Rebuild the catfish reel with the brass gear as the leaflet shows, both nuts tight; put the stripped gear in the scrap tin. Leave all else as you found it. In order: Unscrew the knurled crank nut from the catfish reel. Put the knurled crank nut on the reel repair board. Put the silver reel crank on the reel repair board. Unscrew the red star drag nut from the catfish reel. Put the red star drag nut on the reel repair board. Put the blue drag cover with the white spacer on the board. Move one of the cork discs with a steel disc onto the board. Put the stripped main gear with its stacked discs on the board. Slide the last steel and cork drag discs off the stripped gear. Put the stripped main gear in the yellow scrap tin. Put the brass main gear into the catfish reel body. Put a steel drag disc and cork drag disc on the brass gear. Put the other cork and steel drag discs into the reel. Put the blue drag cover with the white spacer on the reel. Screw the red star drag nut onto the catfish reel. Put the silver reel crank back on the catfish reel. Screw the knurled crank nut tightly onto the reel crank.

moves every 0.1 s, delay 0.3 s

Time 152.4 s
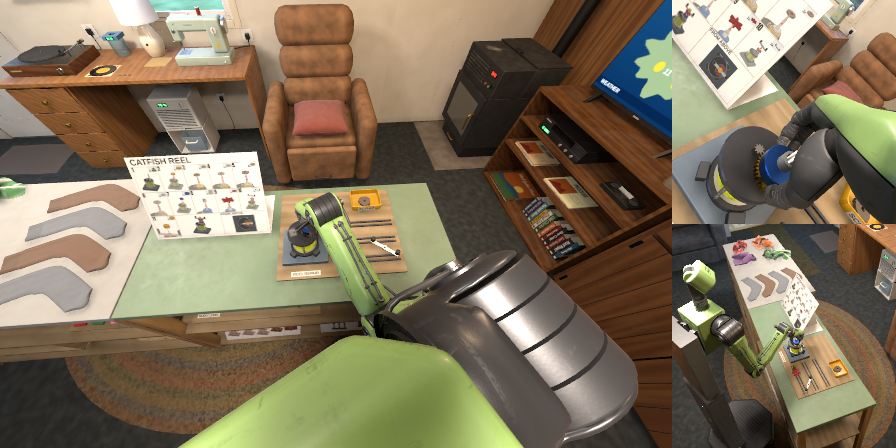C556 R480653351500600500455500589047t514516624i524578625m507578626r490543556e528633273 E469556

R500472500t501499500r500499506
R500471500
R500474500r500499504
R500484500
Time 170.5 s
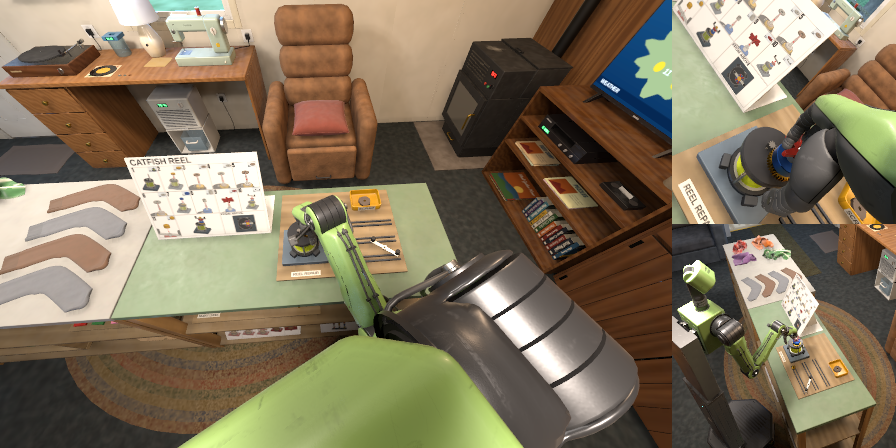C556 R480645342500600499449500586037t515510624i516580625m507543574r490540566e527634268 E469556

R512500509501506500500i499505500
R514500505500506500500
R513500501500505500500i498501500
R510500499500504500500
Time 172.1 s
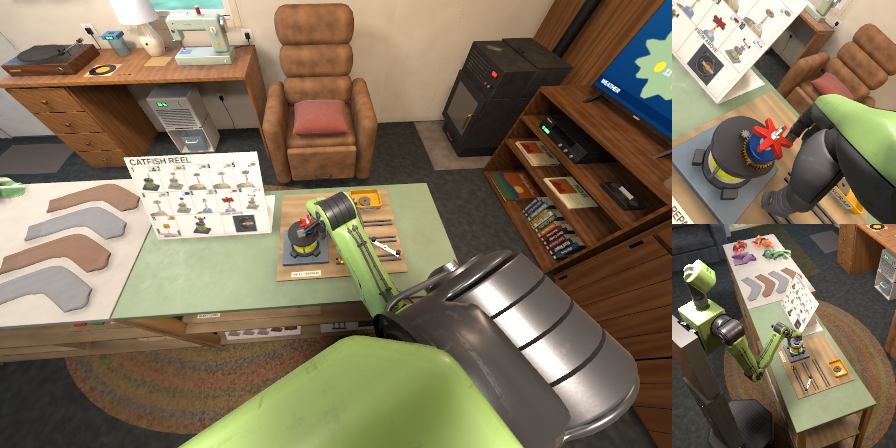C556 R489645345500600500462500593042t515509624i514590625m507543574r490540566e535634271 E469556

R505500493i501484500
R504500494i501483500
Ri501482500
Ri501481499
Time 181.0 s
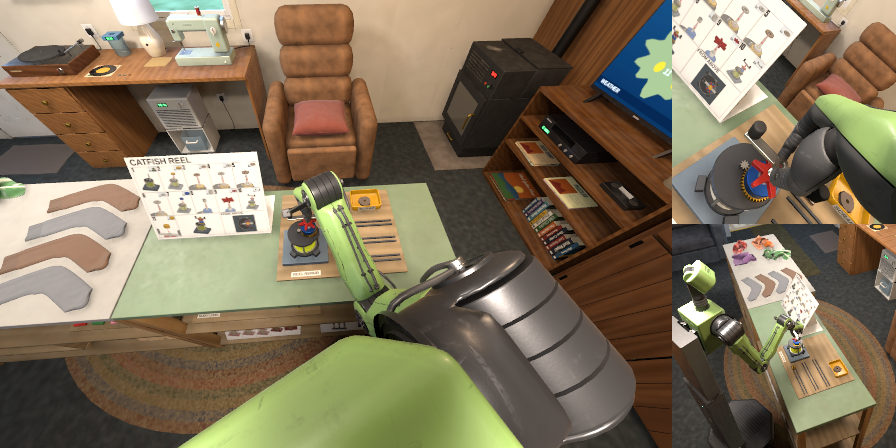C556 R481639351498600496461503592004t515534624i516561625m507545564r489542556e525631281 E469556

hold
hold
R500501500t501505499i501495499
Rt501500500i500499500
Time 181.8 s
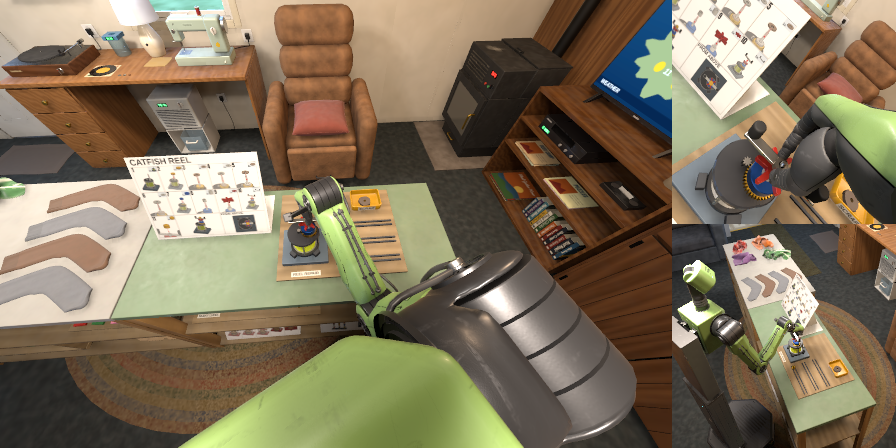C556 R481642351498600496461503592005t516533624i516562625m507545564r489542556e526632279 E469556

R500495500t500497500m500499504r500499504
R500489500i499500500m500500506r501498506
R500485500t499498500m500500506r501498508
R500482500t499495500i499503500m500500502
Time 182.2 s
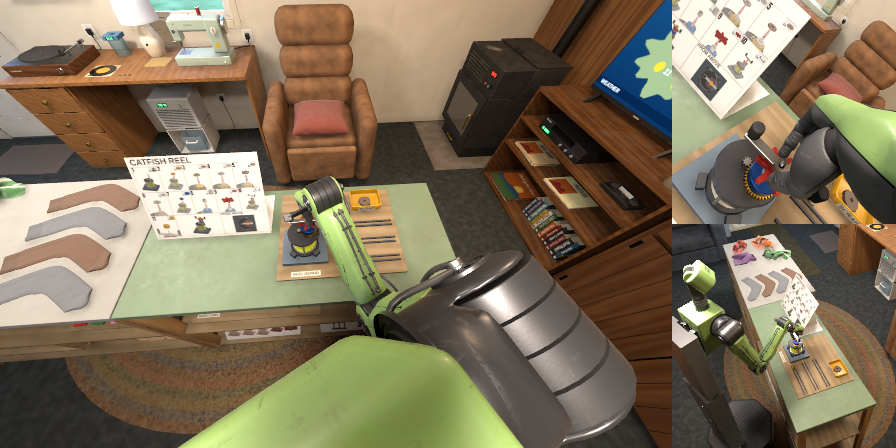C556 R481642351498600496461503592010t516530624i516566625m507544564r489542556e526632279 E469556

R503483498499501499500t500494500i500505500m500500502r500500504
R509485496500502499500t500495500m500500502
R520490490501506500500
R532498483500510500500m500500502r500500501
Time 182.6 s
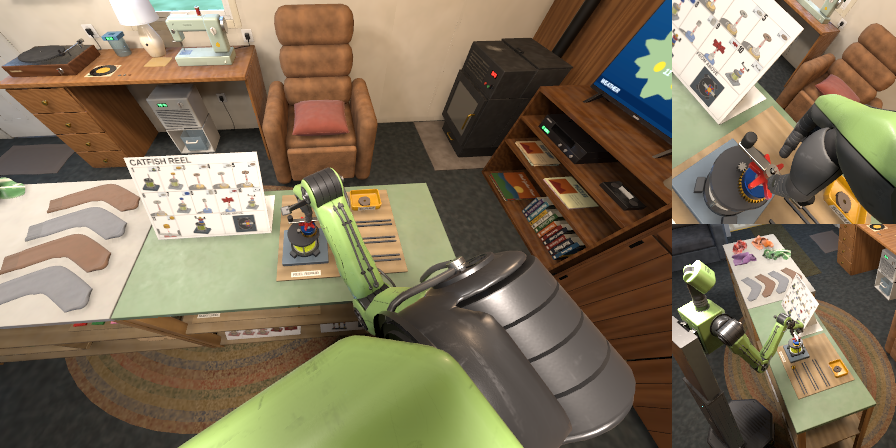C556 R481635351498600496461503592015t515526624i515567625m507544570r490540564e524631282 E469556

R539508480500512499500m500500502
R540517480501512499500
R533529483501508499500m500500502
R526540486501504499500
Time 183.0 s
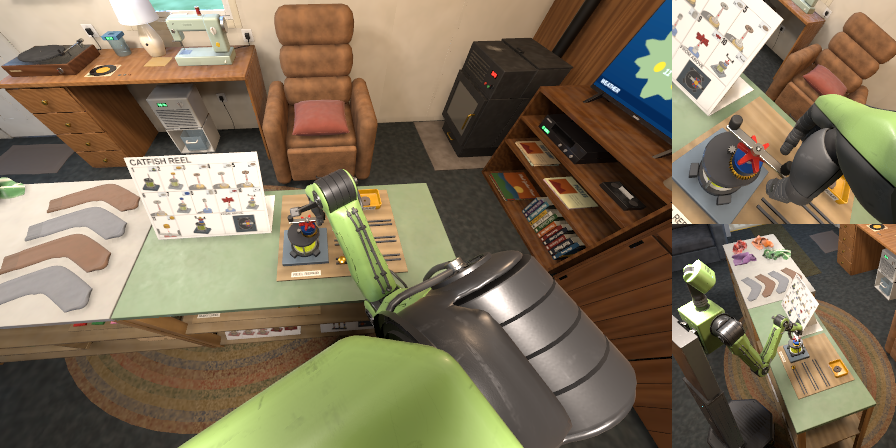C556 R491632345498600497472503596020t515522624i515571625m507544572r490540566e531631281 E469556

R518546491501500499500
R511549494501497499500
R506549496501496500500
R504546498501495500500
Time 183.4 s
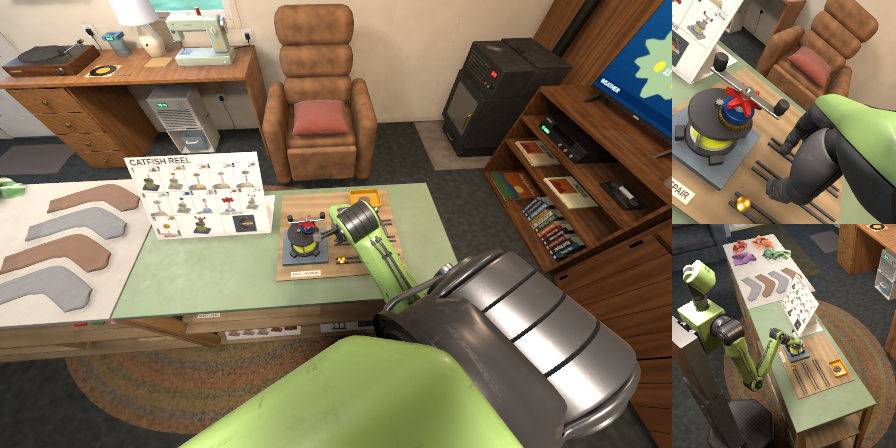C556 R504646338499600498482501598020t515522624i515571625m507544574r490540566e550633268 E469556

R502538499501495500500
R501528499
R500516499500498500500
hold
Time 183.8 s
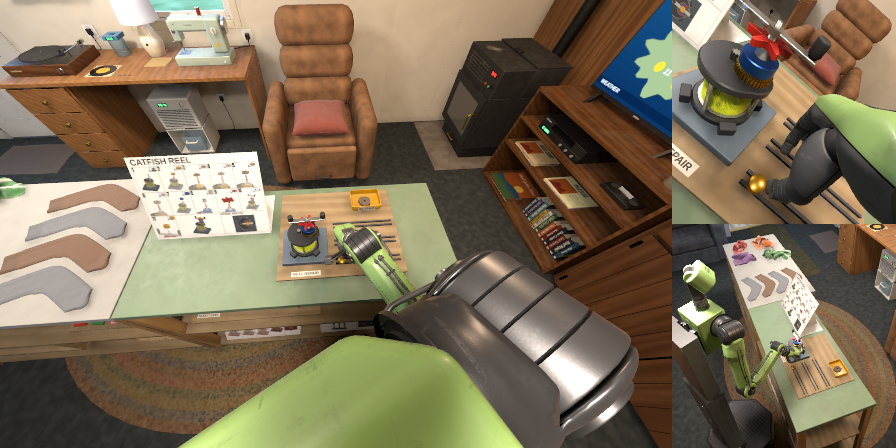C556 R507667337500600499475501597020t515522624i515571625m507544574r490540566e558632256 E469556

hold
hold
hold
R501509500
R501518500500499500500
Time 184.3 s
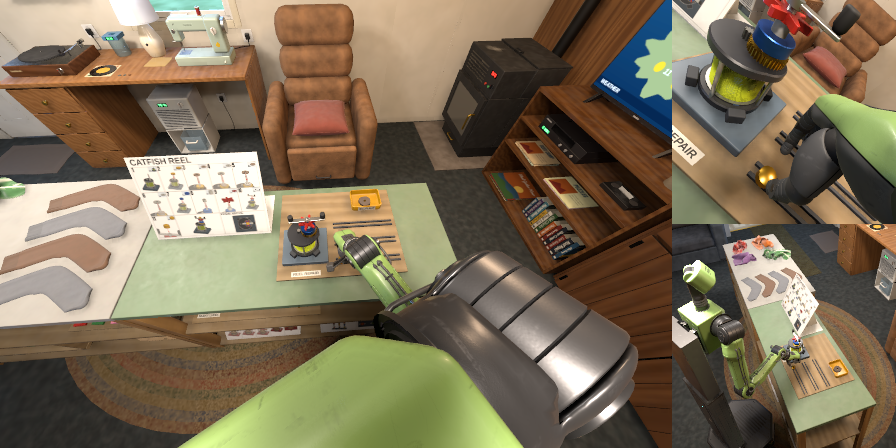C556 R507673336500600500473500596020t515522624i515571625m507544574r490540566e558632254 E469556

R500520500500498500500
R500518500t500504500i500495500
R500511500500499500500t500505500
R500504500t500505500i500495500
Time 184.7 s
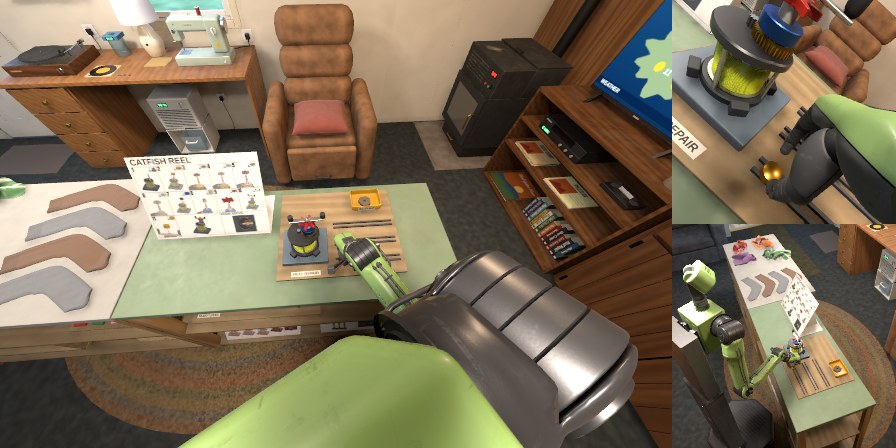C556 R508678336500600500472500596020t515522624i515571625m507544574r490540566e558632253 E469556

R500501500t500504500i500494500
Rt500504500i500494500
Rt500501500i500498500
Rt500505499i501495498m500500499r500500499
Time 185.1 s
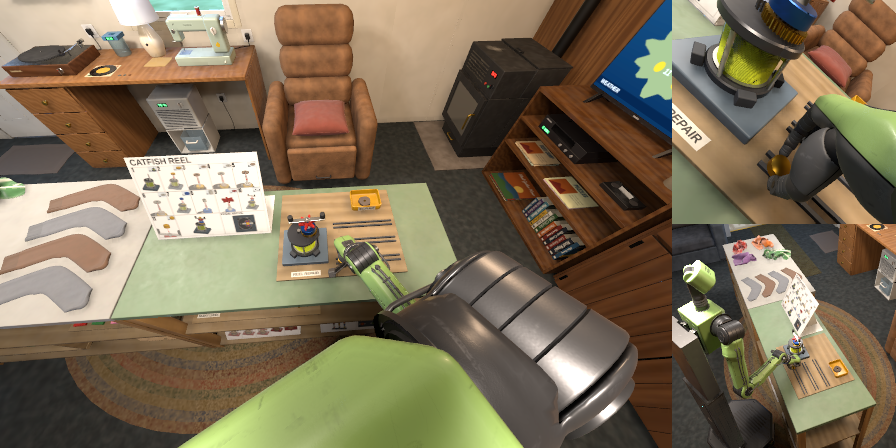C556 R508682336500600500471500596013t515527624i515566626m507544574r490540566e557632253 E469556

Rt501509498i502491497m500500497r500500497
Rt501512496i502489496
Rt501512497i501490497m500500497r500500497
Rt501512497i501489497m500500497r500500497
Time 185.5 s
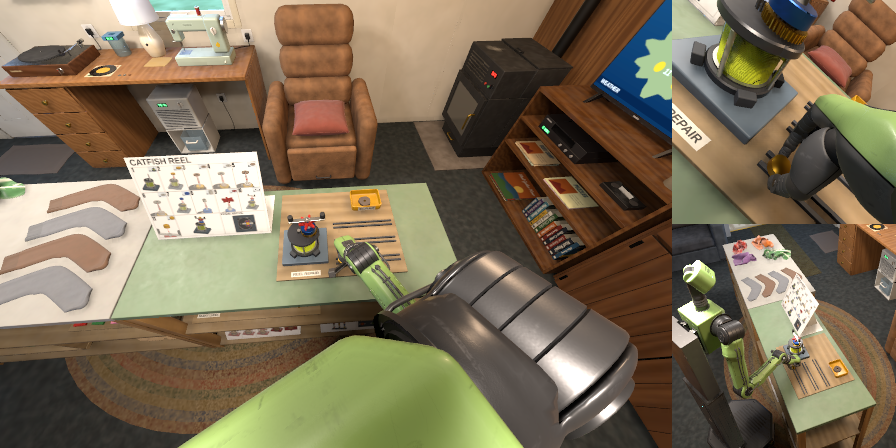C556 R508682336500600500471500596012t515527625i515564625m507544574r490540565e557632253 E469556

Rm500500497
Rm500500497r500500497
hold
R500498500m500500497r500501497
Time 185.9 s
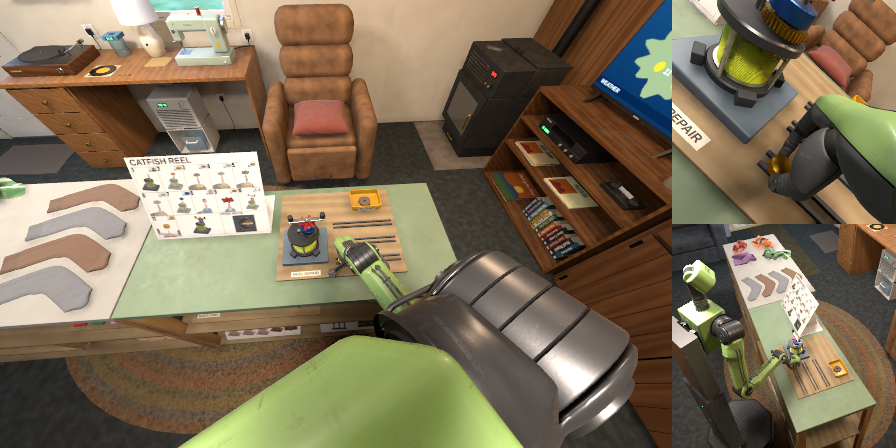C556 R508682336500600500471500596010t515529624i515564625m507544570r490540561e557632253 E469556

R500495500
R500489500500501500500m500500497r500501498
R500481500
R499471500500502500500m500501498r500501499
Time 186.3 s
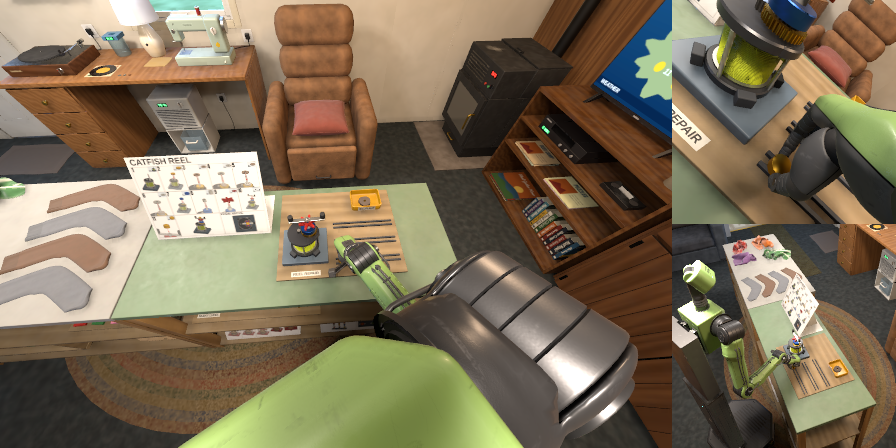C556 R508681336500600500471500596010t515529624i515564625m507544566r490541558e557632253 E469556

R498463501500503500500
R497456502500504500500
R496452502500504500500
R494451503500503500500
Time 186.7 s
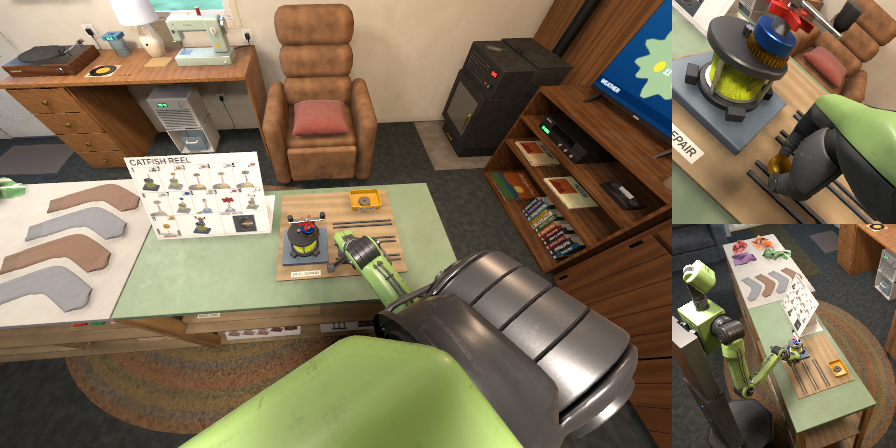C556 R507671336500600500473500596010t515529624i515564625m507545564r490542557e558632254 E469556

R490452505
R485454508
R479457511499497499500
R471466515499492499500
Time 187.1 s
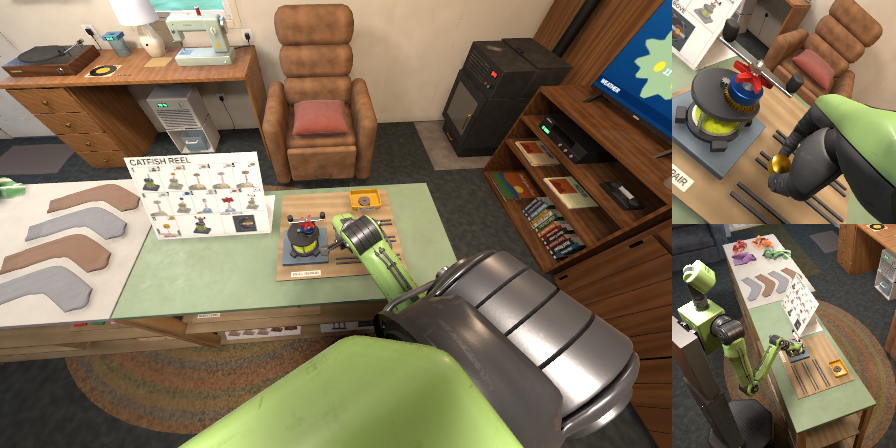C556 R505650338500600501478499598011t515529624i515564625m507545563r490542556e556632261 E469556

R463475519500489500500
R461487521500488500500
R462497520500488500500
R473507513500492500500
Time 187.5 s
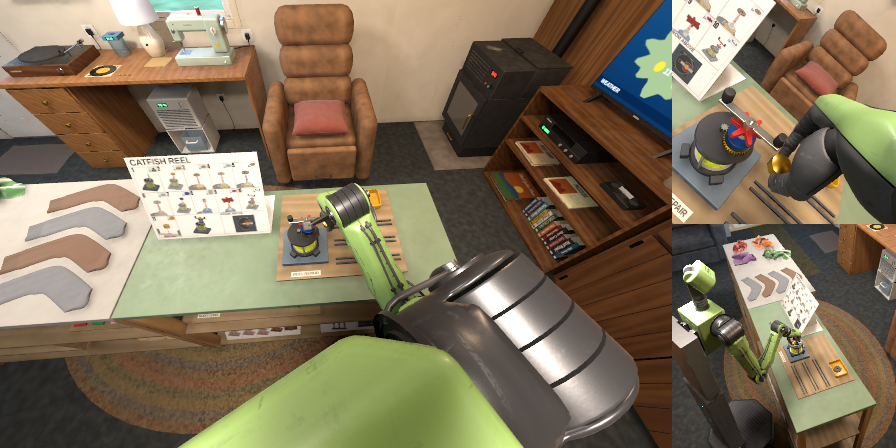C556 R495634343500600500471500596011t515529624i515564625m507545563r490542556e540633276 E469556

R486513507500496501500
R495509502501498501500
R499503500
hold
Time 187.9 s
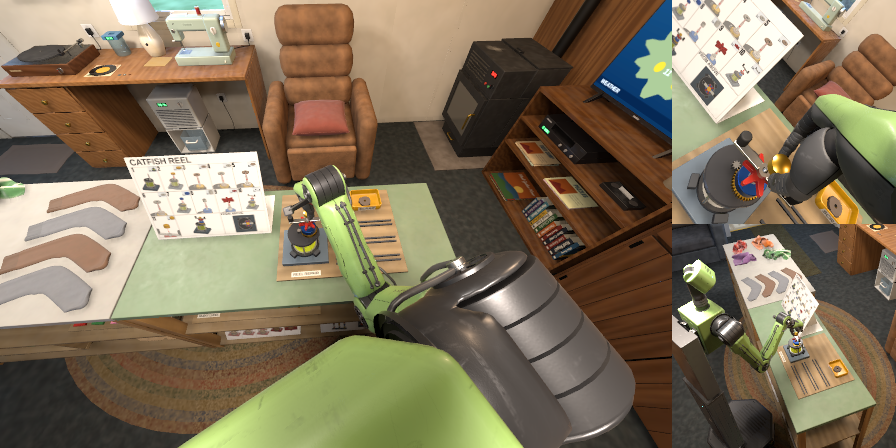C556 R482634351501600499457501590011t515529624i515564625m507545563r490542556e525630283 E469556

hold
R500503498
R500506497
R500506498
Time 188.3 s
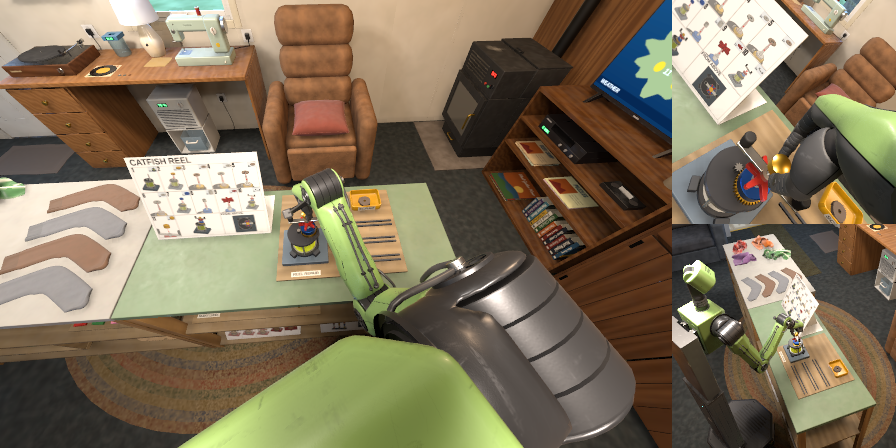C556 R481635352500600500456500590011t515529624i515564625m507545563r490542556e524631282 E469556

R500505499
R500503500
hold
hold
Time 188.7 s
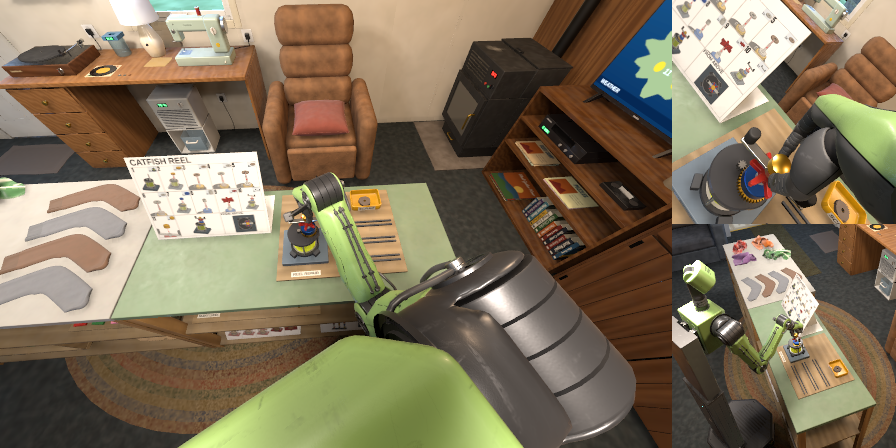C556 R481638351500600500456500590011t515529624i515564625m507545563r490542556e525631280 E469556

R500501500t500508498i501491498r500501499
Rt500503499i500497499r500501500
R500501499t500499500i500501500r500499500
Rt500497500i500502500r500499501
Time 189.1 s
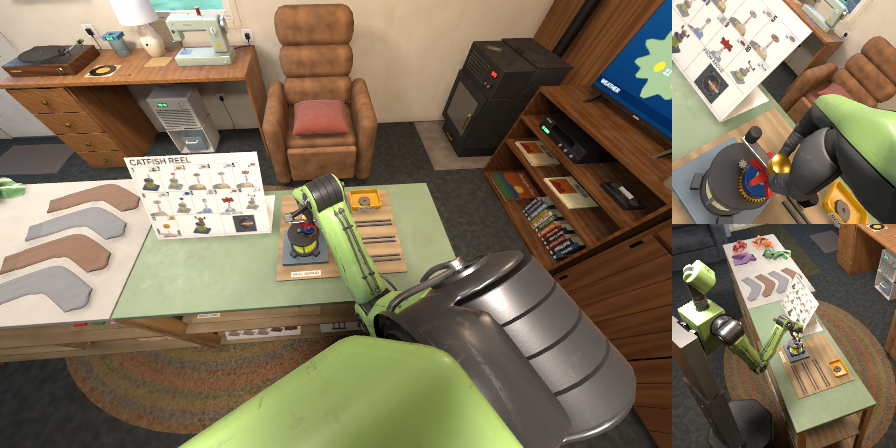C556 R481638351500600500456500590011t515529624i515564625m507545563r490542556e525631279 E469556

Rt500496500i500503500
Rt500499500i500499500
R500500499t500495500i500504500m500500501
R501500498t500488500i500513499m500499505r500499504
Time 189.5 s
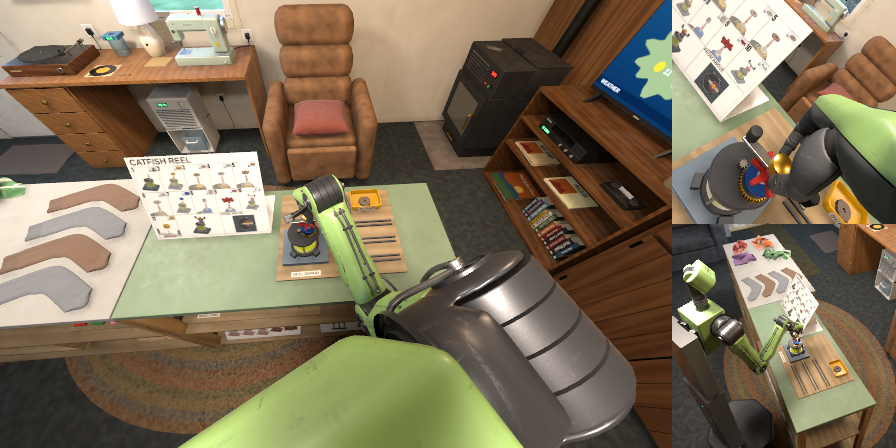C556 R481639351500600500456500590014t515527624i515567626m507545563r490542557e526632279 E469556

R501500497t500484500i500520499m499500506r500499505
R502500497i500513500m499500506r500499506
R502500497m500500505r500499505
R501500497m500499505r500499504
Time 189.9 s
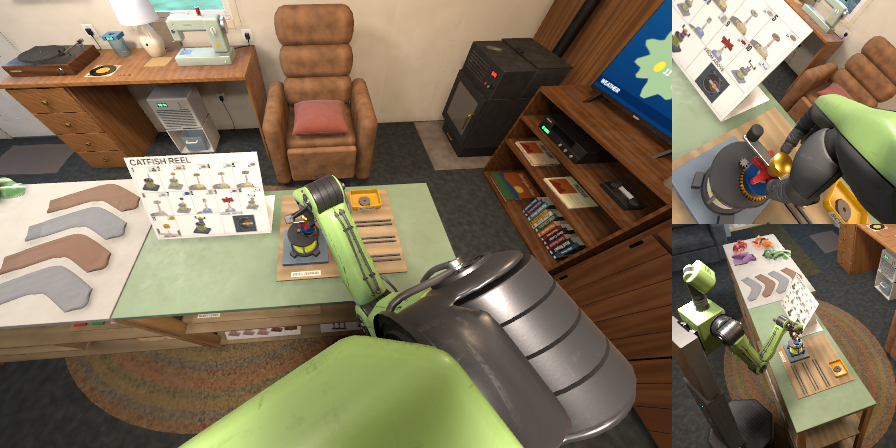C556 R481639350500600500456500590026t515519624i515575625m507544566r490541559e526632279 E469556

R501500497i500499500
R501500497
R502500497
R502500496
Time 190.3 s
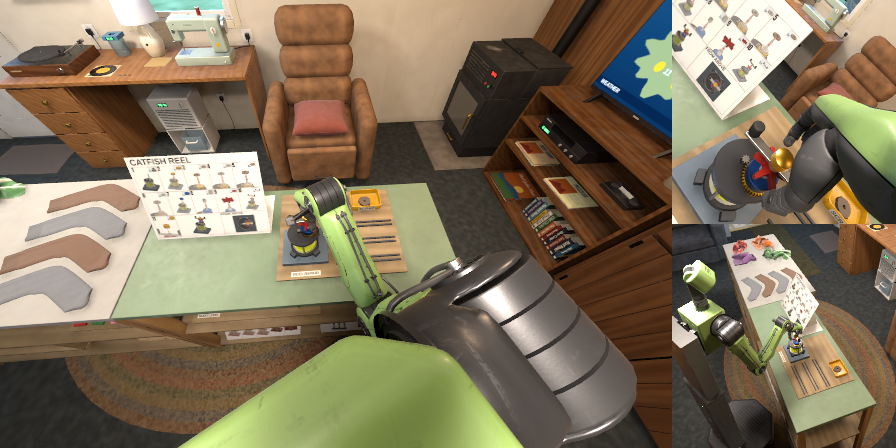C556 R482639349500600500456500590040t515510624i515585625m506544573r490540565e526632278 E469556

R504500493
R506500490
R510500492500502500500
R514500496500505500500
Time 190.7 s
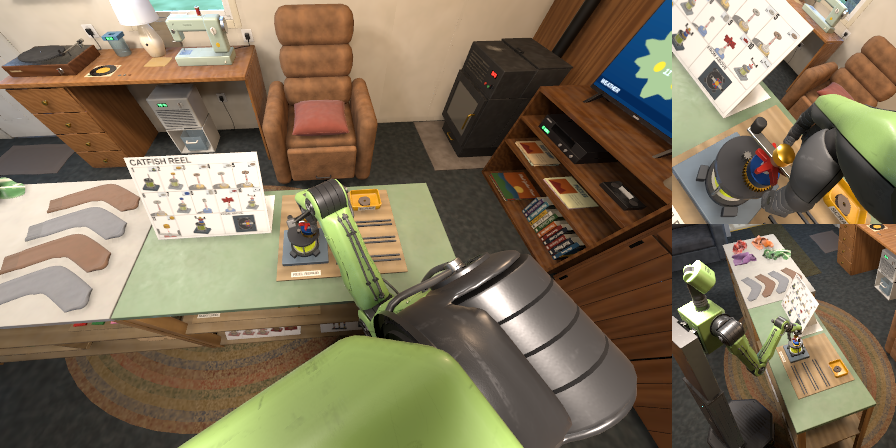C556 R483639347500600500456500590039t515509624i515584625m506544574r490540566e527632277 E469556

R514500493i500491500
R509500488i501489500
R501500486499497500500i502487501
R492499486500494499500i503488501
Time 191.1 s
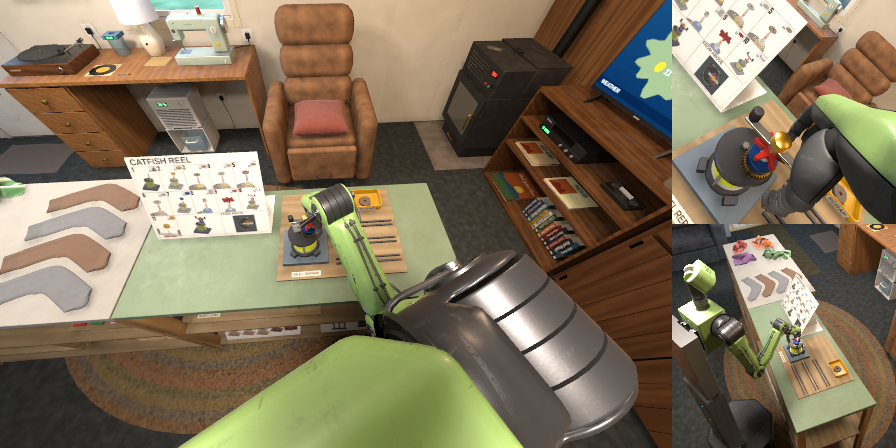C556 R487639344500600500460500592043t515509624i514592625m506544574r490540566e531633274 E469556

R484500489500492500500i504492501
R480501495500492500500
R483501506499495500500i500503500
R490500514i499506500
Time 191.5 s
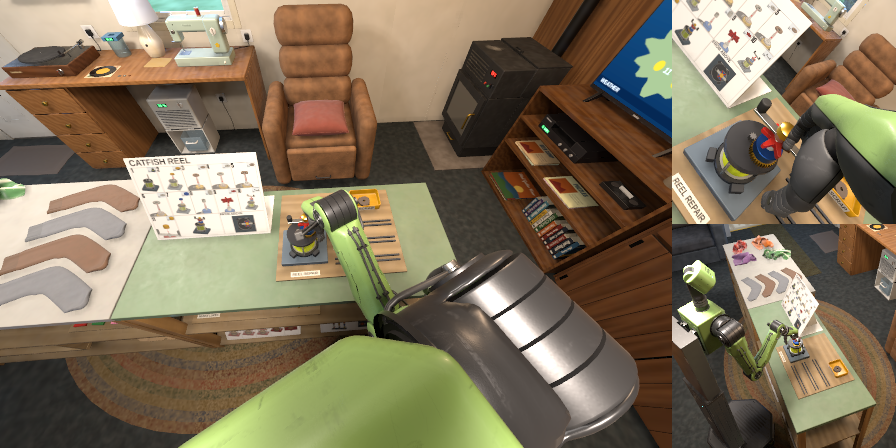C556 R486639340500600500455500589036t515509624i515578625m506544574r490540566e531634271 E469556

R501500514500503500500
R510499510500507500500i499505500
R516499506500508500500
R519500503500507500500
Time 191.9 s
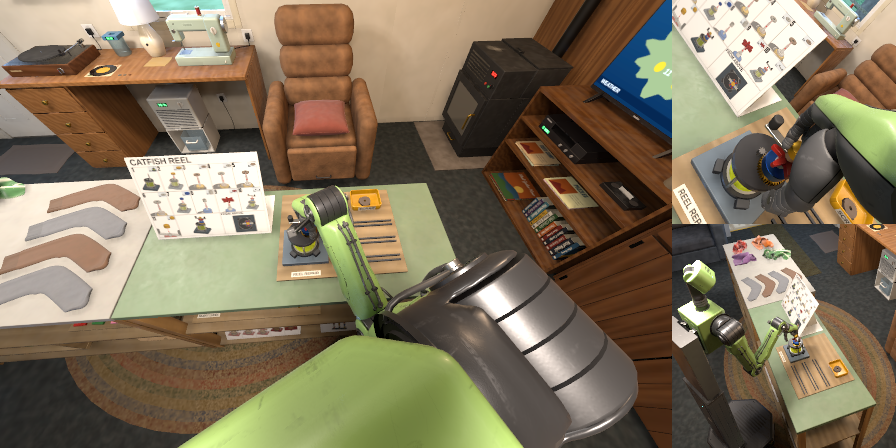C556 R481639343500600499451501587037t515510624i516581626m506544574r490540566e525633272 E469556

R515500500i497493500
R507499498500502500500i498490500
Ri499490500
Ri500491500
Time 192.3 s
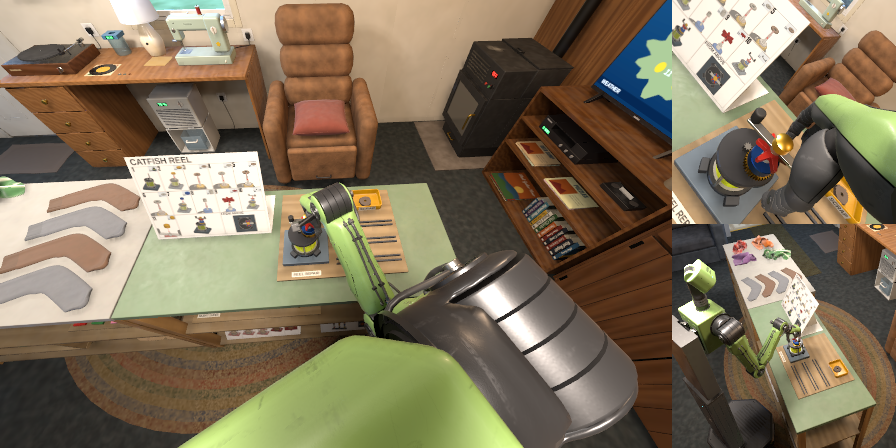C556 R486639345500600499459501591043t515510624i515592625m506544574r490540566e530633274 E469556

R500500499i502491500
R502500498i503491500
R504500493i503491500
R504499488i502492501
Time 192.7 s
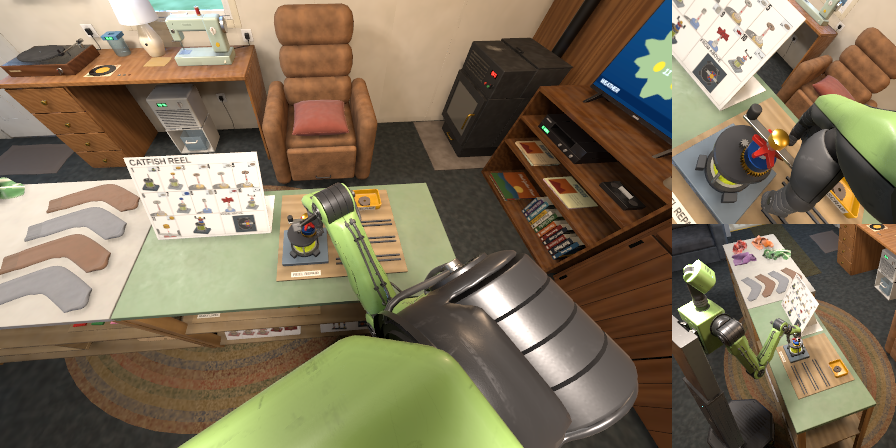C556 R487639345500600499460501592041t515509624i512587625m506544574r490540566e531633274 E469556

R499499485500497500500i503492501
R492500485500494500500
R485501489500492500500i503499500
R482501496500492500500i501503500
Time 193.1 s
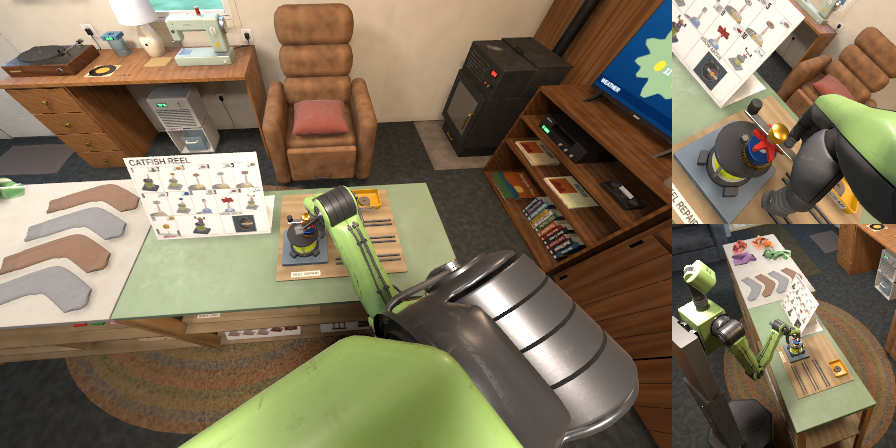C556 R488639342500600499460500592038t515510624i513581625m506544574r490540566e532633273 E469556

R485500506500495500500i499505500
R490500513500499500500i499506500
R500500513500503500500
R510499510500507500500i499504500
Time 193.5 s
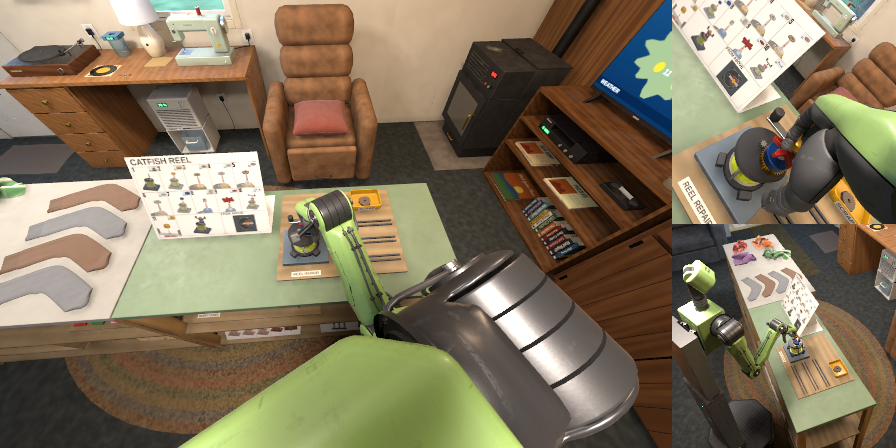C556 R483639340500600500451500587036t515510624i516579625m506544574r490540566e528634270 E469556

R516500506500508500500i498503500
R519500503500507500500
R518500495500505500500i497493500
R512500488500502500500i498490500
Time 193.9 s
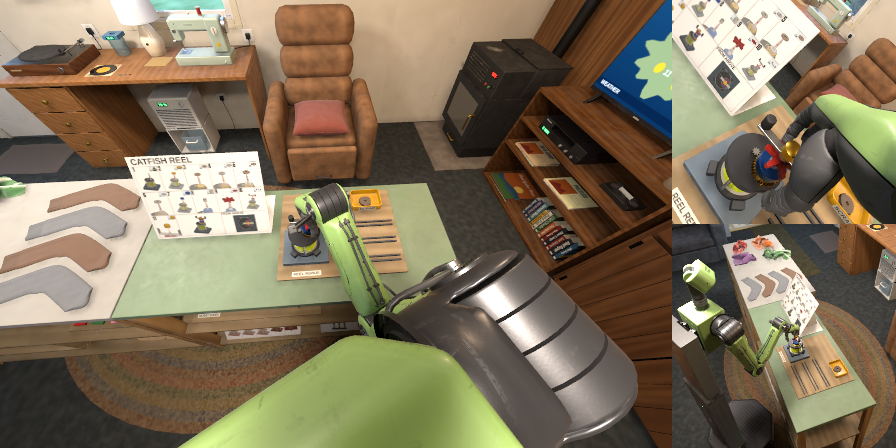C556 R484639344500600499455500589042t515510624i518589626m506544574r490540566e528633274 E469556

R502499485500498500500i499488500
R493499485500494500500i501488500
R485500488500492500500i503489501
R479501494500491500500
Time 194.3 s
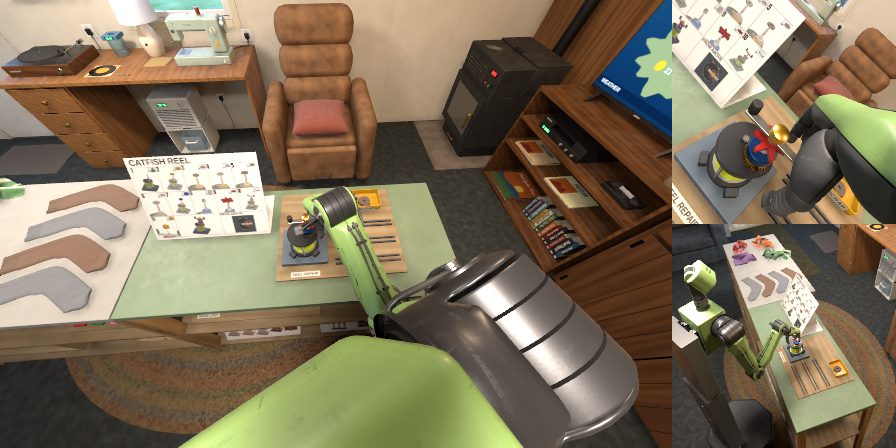C556 R488639342500600500460500591043t515509624i512591624m506544574r490540566e532633272 E469556

R481501504500494500500
R489500513i501504500
R502500514500503500500i500505500
R511499511500507500500i500505500
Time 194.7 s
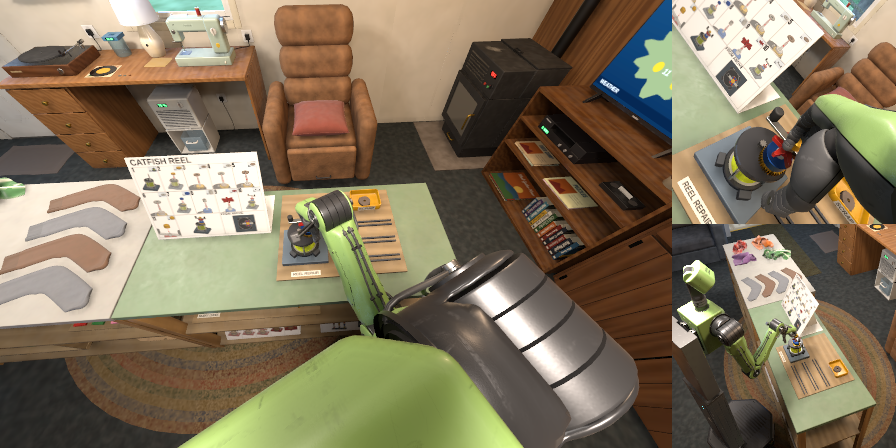C556 R483639340500600500450500587037t515509624i515579625m506544574r490540566e528634270 E469556

R516500506500508500500i498505500
R519500502500507500500
R518500495500505500500i497494500
R513499489i497489500
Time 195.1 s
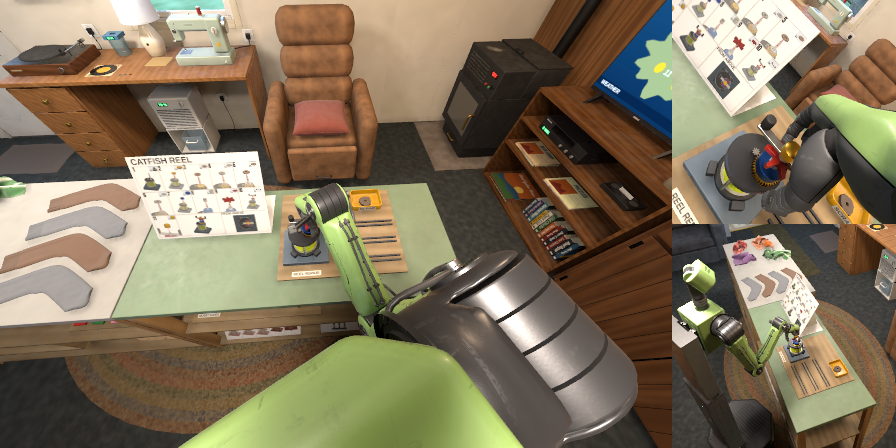C556 R484639345500600500455500589041t515510624i518589626m506544574r490540566e528633274 E469556

R502499485500498500500i499488500
R493500484500494500500i501488500
R485500488500492500500i503491500
R479501494500491500500
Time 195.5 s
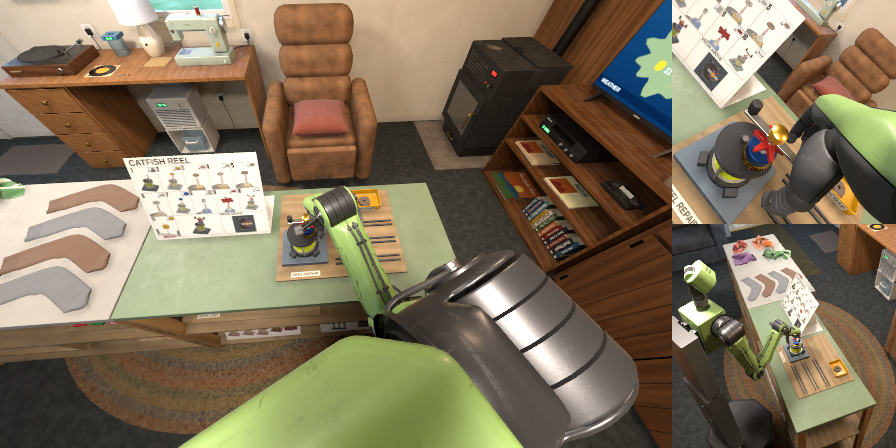C556 R488639342500600500460500591042t515509624i512589625m506544574r490540566e532633273 E469556

R481501504i502501501
R489501513i501504501
R501500514500503500500i500505500
R510499511500506500500i499505500
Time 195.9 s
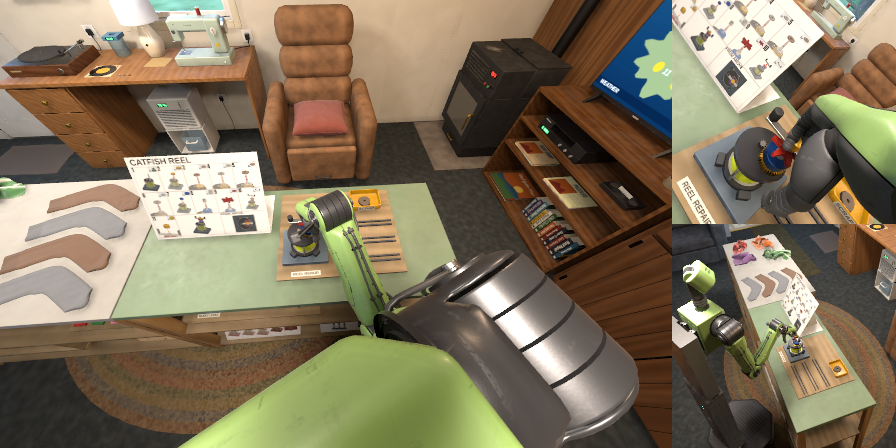C556 R483639340500600500450500587036t515509624i515578625m506544574r490540566e528634270 E469556

R509499506500505500500
Ri497500500
Ri497496500
R504499499i497495500
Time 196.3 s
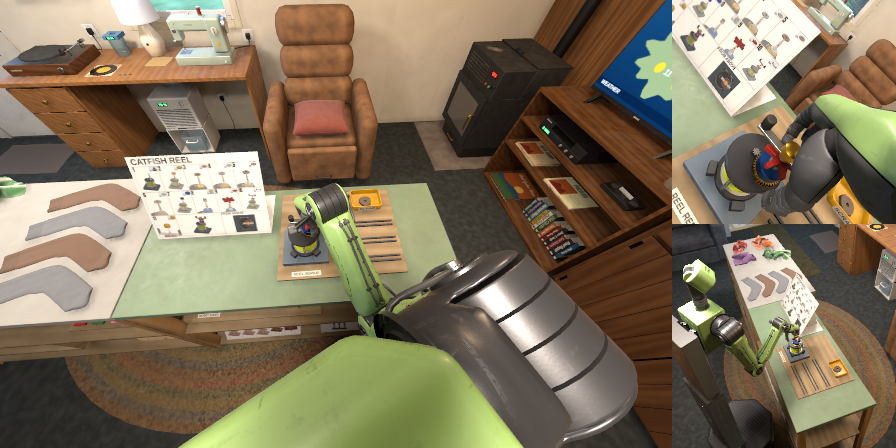C556 R483639345500600500454500589041t515510624i518588625m506544574r490540566e528633274 E469556

Ri497493500
Ri498491500
Ri499490500
R508499499500503500500i500489500
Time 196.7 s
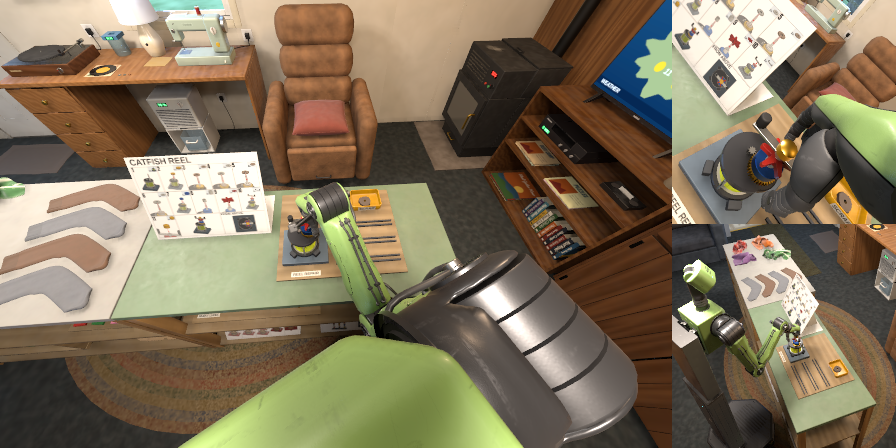C556 R483639345500600500455500589043t515509624i515590625m506544574r490540566e528633274 E469556

R514499499500505500500i500488500
R516499494500505500500i500487500
R513499488i501486500
R504499485500499500500i502486500
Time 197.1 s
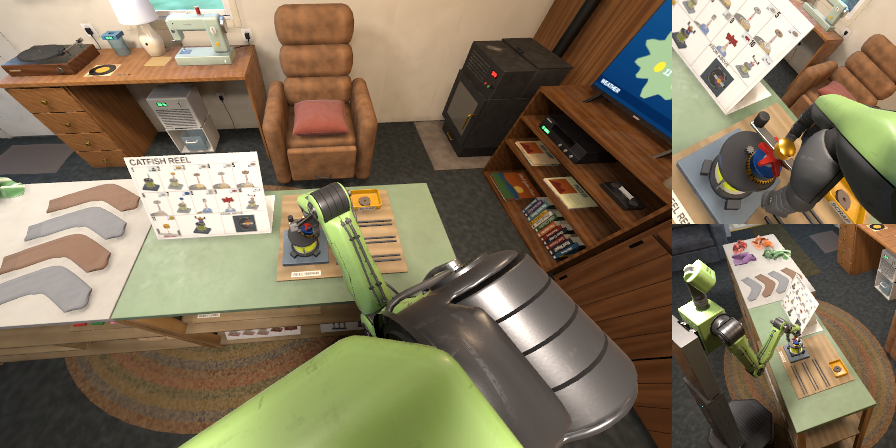C556 R485639345500600500457500590043t515509624i514590625m506544574r490540566e529633274 E469556

R495500484500495500500i503490500
R487501488500492500500
R484501494500492500500i501506500
R486500503500494500500i500508500
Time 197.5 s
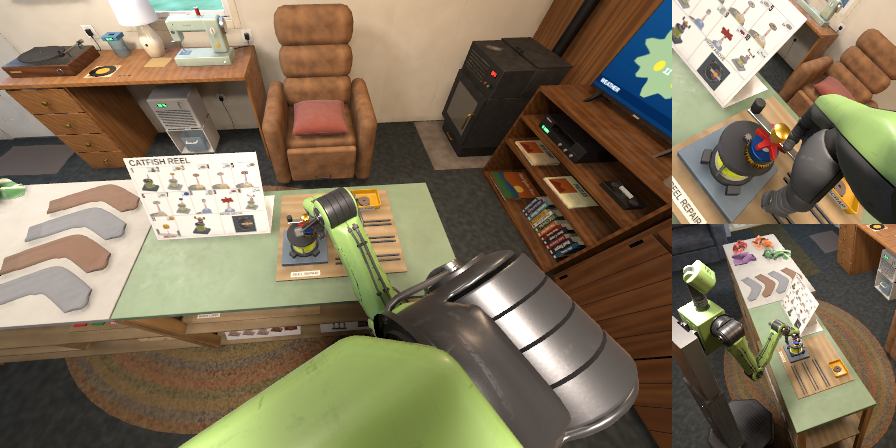C556 R487639341500600500458500591036t515509624i514577625m506544574r490540566e532634272 E469556

R489499512i499508500
R497500514500502500500
R507500513500506500500i499505500
R510500509500506500500i498506500
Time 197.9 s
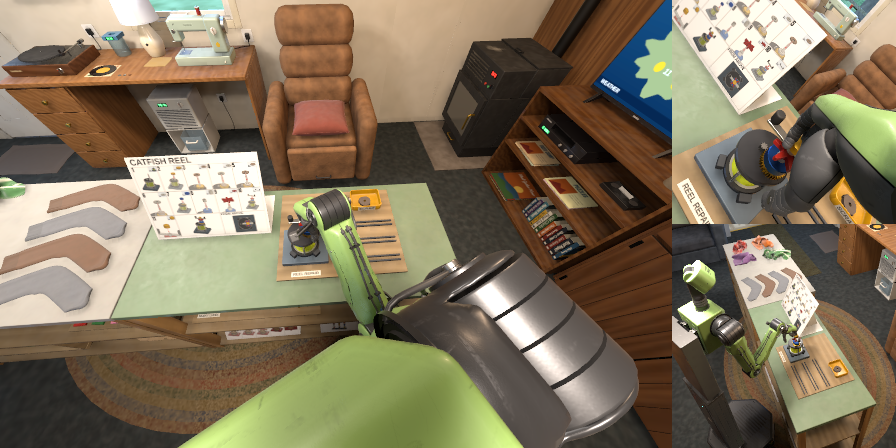C556 R482639340500600500450500586037t515510624i516581625m506544574r490540566e527634270 E469556

Ri497503500
Ri497498500
Ri497495500
Ri498493500
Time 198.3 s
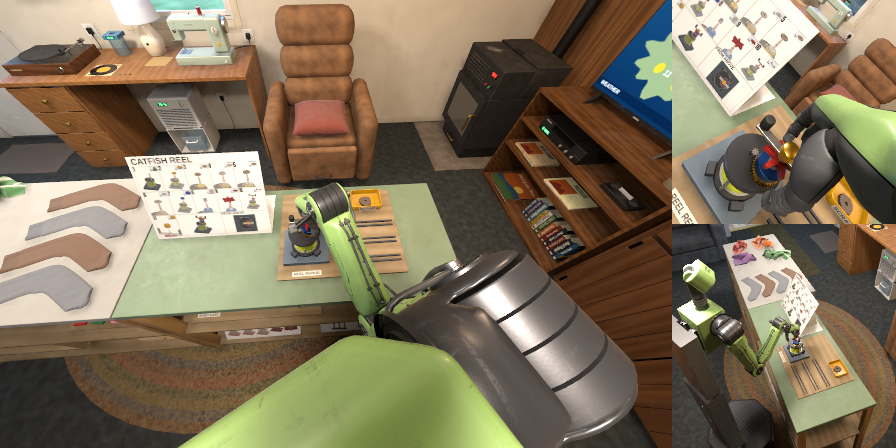C556 R483639345500600500454500589042t515510624i517589625m506544574r490540566e528633274 E469556

R503500499500501500500i498491501
R508500499500503500500i499490501
R514500499500505500500i499489500
R516501495500505500500i500487500
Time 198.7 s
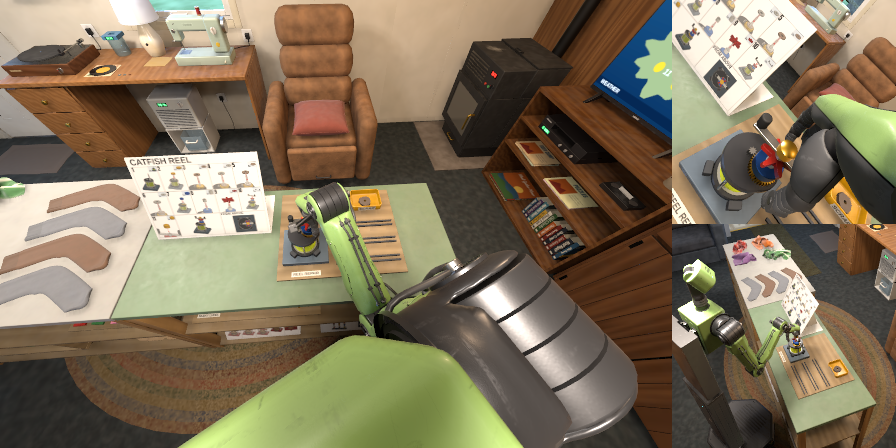C556 R483639345500600500455500589043t515509624i514591625m506544574r490540566e528633274 E469556

R513501489i501485500
R504500485500499500500i503486500
R495499485500495500500i503489500
R487499489500493499500i502498500
